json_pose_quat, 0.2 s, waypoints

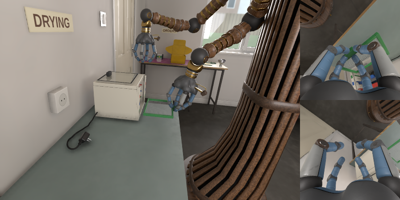R 652 -177 252, 0 0 -100, 0 100 0, 60, tips 0 -39 179, 40 0 179, 0 40 179, -40 0 179. L 370 167 76, 27 5 -96, -13 99 1, 33, tips 0 26 177, 15 0 176, -1 -26 177, -22 -1 177. Base. Camera 332 1003 450, 20 -90 -39, -97 -24 6
{"right": {"position": [0.652, -0.177, 0.252], "rotation": [0.001, 0.000, -1.000, -0.001], "gripper": 0.060, "thumb": [0.000, -0.039, 0.179], "index": [0.040, 0.000, 0.179], "middle": [0.000, 0.040, 0.179], "ring": [-0.040, 0.000, 0.179]}, "left": {"position": [0.370, 0.167, 0.076], "rotation": [0.140, -0.066, 0.988, 0.014], "gripper": 0.033, "thumb": [0.000, 0.026, 0.177], "index": [0.015, 0.000, 0.176], "middle": [-0.001, -0.026, 0.177], "ring": [-0.022, -0.001, 0.177]}, "base": [0.000, 0.000, 0.000]}

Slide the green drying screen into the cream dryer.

{"right": {"position": [0.653, -0.178, 0.252]}, "left": {"position": [0.378, 0.128, 0.077], "rotation": [0.142, -0.066, 0.988, 0.014], "gripper": 0.018, "thumb": [-0.001, -0.006, 0.156], "index": [-0.023, 0.001, 0.147], "middle": [0.005, 0.019, 0.142], "ring": [0.017, -0.001, 0.145]}}
